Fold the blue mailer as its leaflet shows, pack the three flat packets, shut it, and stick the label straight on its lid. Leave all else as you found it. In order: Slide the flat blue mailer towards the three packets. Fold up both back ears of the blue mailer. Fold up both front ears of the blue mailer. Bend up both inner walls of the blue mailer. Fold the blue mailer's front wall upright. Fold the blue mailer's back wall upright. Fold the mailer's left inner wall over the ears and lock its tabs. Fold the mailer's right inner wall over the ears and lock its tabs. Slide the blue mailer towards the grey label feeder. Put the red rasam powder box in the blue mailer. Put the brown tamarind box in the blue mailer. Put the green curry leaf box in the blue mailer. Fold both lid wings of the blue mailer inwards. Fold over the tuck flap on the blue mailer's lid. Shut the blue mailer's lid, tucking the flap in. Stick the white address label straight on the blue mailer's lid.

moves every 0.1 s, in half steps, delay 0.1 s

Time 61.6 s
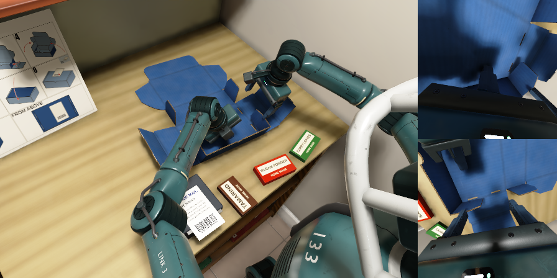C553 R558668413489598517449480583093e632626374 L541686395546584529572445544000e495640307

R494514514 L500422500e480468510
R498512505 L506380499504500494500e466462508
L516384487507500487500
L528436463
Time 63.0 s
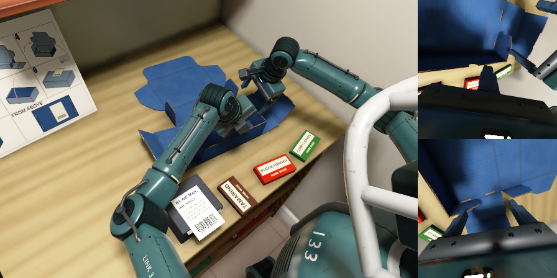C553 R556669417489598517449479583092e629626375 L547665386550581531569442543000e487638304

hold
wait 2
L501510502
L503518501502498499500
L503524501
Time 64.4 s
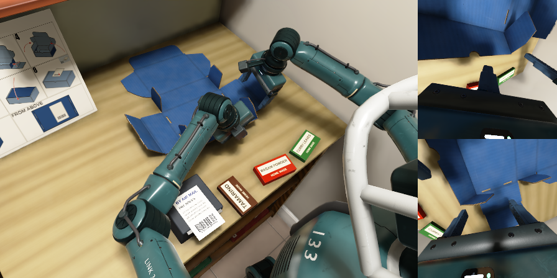C553 R554664420489598517448480583092e627624376 L547671386549581532568441543000e488641302

R448526575496498497500
R458540564496500497500
R471558544496500497500
R487576522496500497500
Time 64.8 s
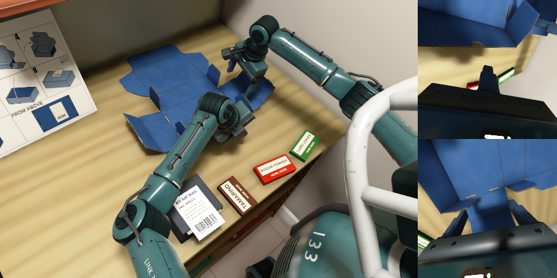C553 R545669434491599513447485583092e608621377 L547671386549581532568441543000e488641303

R496568506496500496500
R502548499
hold
hold
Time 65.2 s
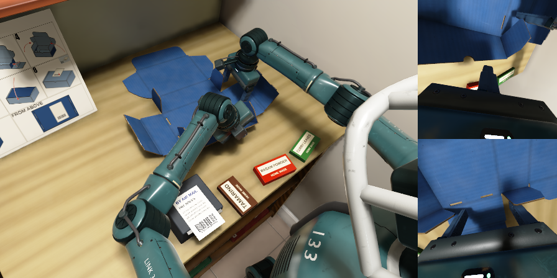C553 R544681435494599510446488584092e599623375 L547671387549581532568441543000e488641302

hold
hold
hold
R511492495 L498476501501504502507
R520482490 L495452503503512505508
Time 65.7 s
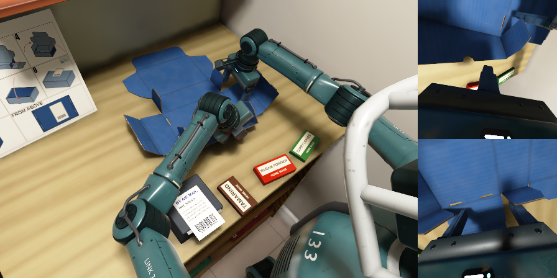C553 R544680435493599510446488584092e599623375 L547671386549581532568441543000e488641303

R517472494 L474450511507532514500
R505466497501500502500 L450468521512552523504
R500460500 L429486529515562526500
R501456502503500501500e513480507 L421498531516564528504
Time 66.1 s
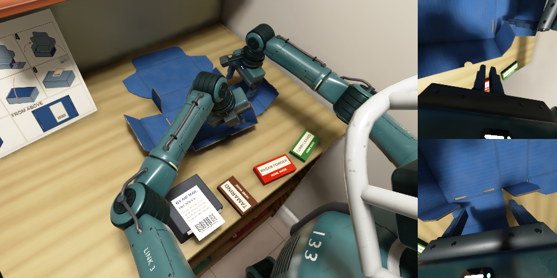C553 R547675434493599511446487583092e605623376 L540662389547585524583448519010e487633307

R500454500e509476509 L420506532516562528500
R501452497 L420506532516562528503
R504450494501500502500 L421508531520562526500
R508452489 L423514530524560526504
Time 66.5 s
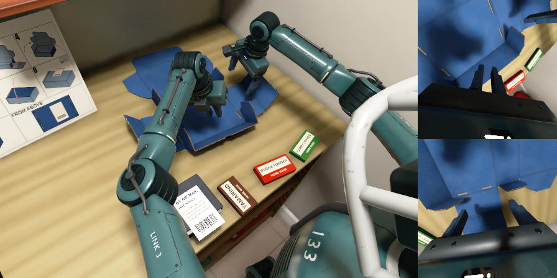C553 R547665434492599512447486583092e607619378 L524663396540591515590465474017e490622313

R513460478 L435532526530560520500
R520472465502500499500 L452550520533560517503
R525486456503500501500 L471562510530560519500
R526496453 L488564504522558522500
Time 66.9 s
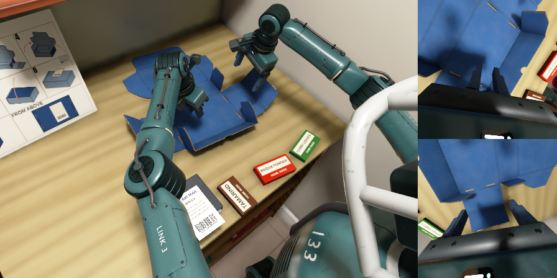C553 R550657428492599513447484583092e613617379 L512671401534592519573486433024e493618315

R526498453 L501558502513544518500
R525498456500500500500 L500550500505524511500
R523500457 L500542500
R522500460501500502500 L500536500501502502500
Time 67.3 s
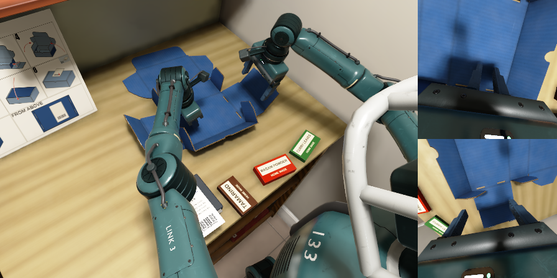C553 R555657419491599514447483583092e624620378 L511682401529594518554499416024e498621316

R521500462 L501526502
R520498465503500501500 L500518500
R518500469 L507514492
R514502475 L515516481
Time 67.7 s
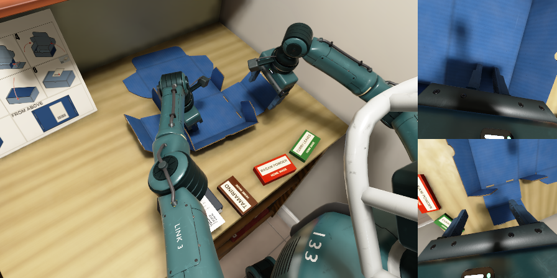C553 R559656411490598516447481583092e632622376 L512686401529594519554500416024e503621317

R512502476500500500500 L523516470492500511500e462526479
R512500476501500502500 L530516462484500522500
R514500479 L535514458486500521500
R512500483 L535514458
